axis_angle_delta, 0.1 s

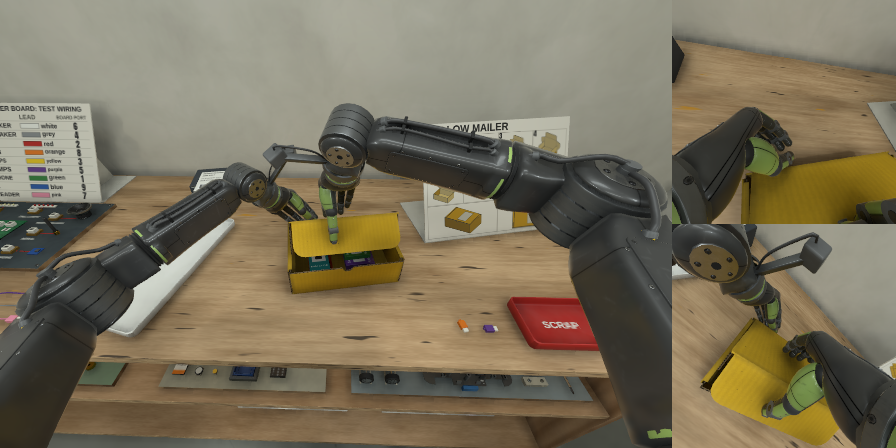R 529 -8 144, -14 -1 -99, 99 10 -14, 87, tips 16 -6 124, 21 96 125, 4 96 126, -13 96 122, -27 96 107. L 654 37 61, -6 -68 -73, -93 -22 28, 7, tips 15 -36 124, 21 -58 125, 4 -58 125, -13 -59 122, -27 -61 110. Base. Head -2 39. Camera 109 -3 483, 78 -3 -63, -4 -100 0

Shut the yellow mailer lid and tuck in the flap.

right position: 1.1 0.0 -1.4; rotation: 0.08 -1.00 0.01 4.1; gripper: 7.5; thumb: -0.2 0.5 0.1; index: 0.0 0.1 0.0; middle: 0.0 0.0 0.0; ring: 0.0 0.0 0.0; little: 0.0 0.2 0.0
left position: 0.0 0.0 0.0; gripper: 0.9; thumb: 0.0 0.2 0.0; index: 0.0 0.0 0.0; middle: 0.0 0.0 0.0; ring: 0.0 0.0 0.0; little: 0.0 0.0 0.0
base: 0.0 0.0 0.0
head: 0.1 0.0
